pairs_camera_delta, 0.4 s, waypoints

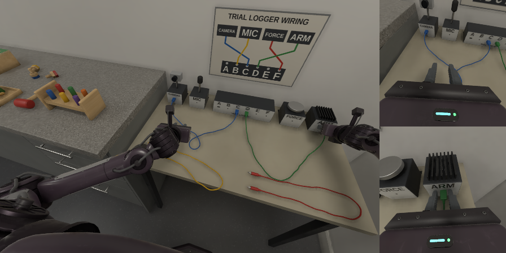R 615 7 731, 23 -15 96, 96 21 -20, 26. L -40 -1 647, 15 -23 96, 98 13 -12, 29. Base. Head 17 47. Camera 595, 0 -68 -74

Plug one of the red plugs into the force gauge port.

R: position x=-1 y=+0 z=-3 rotation rx=-0.1 ry=-0.1 rz=-0.1 grip=+3 | L: position x=-1 y=-2 z=-1 rotation rx=+0.1 ry=+0.1 rz=-0.1 | base forward=+0 left=+0 turn_left=+0.0 | head pan=-0.1 tilt=+0.0
